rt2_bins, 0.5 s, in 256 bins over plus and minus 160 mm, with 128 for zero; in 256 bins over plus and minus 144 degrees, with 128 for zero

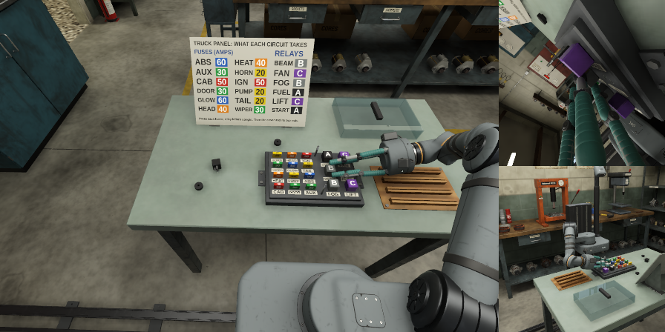R 446 -77 67, -1 95 -31, 0 -31 -95, 33. Base. Head 2 54. Camera 14 171 647, 59 2 -81, 3 -100 0

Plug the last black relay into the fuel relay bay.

0 128 128 128 128 128 128 160 128 128 128 128 128
